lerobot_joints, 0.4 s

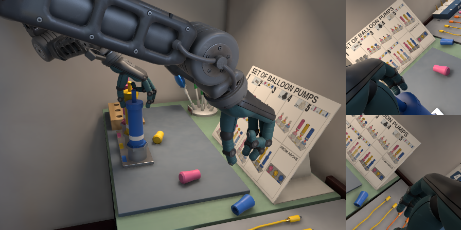R joints 37 79 -60 90 87 -31 -9, 524 -490 1011, -1 0 -100, 96 27 -1, 26, tips 15 26 125, 24 67 126, 6 68 125, -10 40 66. L joints 17 12 -62 108 -6 -80 50, 400 -64 971, 0 -1 -100, -97 25 0, 59, tips 14 -10 125, 24 -84 125, 6 -84 125, -10 -40 66. Torso joints 532. Base. Camera 281 -913 1285, 25 89 -38, 96 -27 -1
{"right_j1.pos": 37.2, "right_j2.pos": 79.0, "right_j3.pos": -60.3, "right_j4.pos": 90.0, "right_j5.pos": 86.9, "right_j6.pos": -31.4, "right_j7.pos": -9.4, "right_grip.pos": 27, "right_thumb_x.pos": 14.8, "right_thumb_y.pos": 26.3, "right_thumb_z.pos": 124.5, "right_index_x.pos": 24.0, "right_index_y.pos": 67.4, "right_index_z.pos": 125.6, "right_middle_x.pos": 6.3, "right_middle_y.pos": 67.7, "right_middle_z.pos": 125.4, "right_ring_x.pos": -10.0, "right_ring_y.pos": 40.0, "right_ring_z.pos": 66.0, "left_j1.pos": 17.4, "left_j2.pos": 12.4, "left_j3.pos": -61.5, "left_j4.pos": 108.3, "left_j5.pos": -6.4, "left_j6.pos": -80.5, "left_j7.pos": 50.4, "left_grip.pos": 61, "left_thumb_x.pos": 14.4, "left_thumb_y.pos": -9.7, "left_thumb_z.pos": 124.9, "left_index_x.pos": 24.0, "left_index_y.pos": -83.6, "left_index_z.pos": 125.2, "left_middle_x.pos": 6.2, "left_middle_y.pos": -83.7, "left_middle_z.pos": 125.3, "left_ring_x.pos": -9.8, "left_ring_y.pos": -40.4, "left_ring_z.pos": 66.2, "t1.pos": 532.5, "forward.pos": 0.0, "left.pos": 0.0, "turn_left.pos": 0.0}

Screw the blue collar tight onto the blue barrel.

{"right_j1.pos": 37.1, "right_j2.pos": 79.0, "right_j3.pos": -60.3, "right_j4.pos": 90.1, "right_j5.pos": 86.9, "right_j6.pos": -31.3, "right_j7.pos": -9.3, "right_grip.pos": 27, "right_thumb_x.pos": 14.8, "right_thumb_y.pos": 26.4, "right_thumb_z.pos": 124.5, "right_index_x.pos": 23.6, "right_index_y.pos": 67.6, "right_index_z.pos": 125.6, "right_middle_x.pos": 6.3, "right_middle_y.pos": 68.1, "right_middle_z.pos": 125.5, "right_ring_x.pos": -10.0, "right_ring_y.pos": 40.0, "right_ring_z.pos": 66.1, "left_j1.pos": 17.2, "left_j2.pos": 11.8, "left_j3.pos": -61.6, "left_j4.pos": 108.0, "left_j5.pos": -7.6, "left_j6.pos": -81.5, "left_j7.pos": 51.4, "left_grip.pos": 59, "left_thumb_x.pos": 15.0, "left_thumb_y.pos": -11.3, "left_thumb_z.pos": 124.4, "left_index_x.pos": 24.0, "left_index_y.pos": -81.0, "left_index_z.pos": 125.2, "left_middle_x.pos": 6.1, "left_middle_y.pos": -81.3, "left_middle_z.pos": 125.3, "left_ring_x.pos": -9.8, "left_ring_y.pos": -40.4, "left_ring_z.pos": 66.3, "t1.pos": 532.4, "forward.pos": 0.2, "left.pos": 0.0, "turn_left.pos": 0.0}
